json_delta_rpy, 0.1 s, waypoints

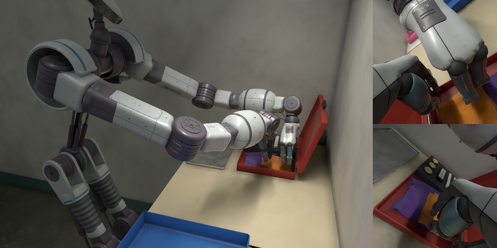R 716 332 81, 12 0 -99, -1 100 0, 10, tips 22 45 152, 29 74 154, 6 76 154. L 805 333 82, 7 0 -100, -4 100 0, 13, tips 22 -42 153, 30 -75 154, 6 -75 154. Base. Camera 805 -1062 802, -31 87 -38, 94 33 0

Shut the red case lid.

{"right": {"position": {"x": 0.2, "y": 2.3, "z": 4.5}, "grip": 0.06, "thumb": {"thumb_x": -0.1, "thumb_y": 3.8, "thumb_z": -0.9}, "index": {"index_x": 0.0, "index_y": -3.2, "index_z": -0.9}, "middle": {"middle_x": 0.0, "middle_y": -3.0, "middle_z": -0.4}}, "left": {"position": {"x": 0.4, "y": 3.2, "z": 4.9}, "rotation": {"roll": 0.0, "pitch": -0.5, "yaw": 0.0}, "grip": 0.09, "thumb": {"thumb_x": -1.0, "thumb_y": 0.7, "thumb_z": 0.4}, "index": {"index_x": 0.0, "index_y": 0.6, "index_z": 0.5}, "middle": {"middle_x": 0.0, "middle_y": 1.3, "middle_z": 0.6}}, "base": {"forward": -0.8, "left": 0.0, "turn_left": 0.0}}
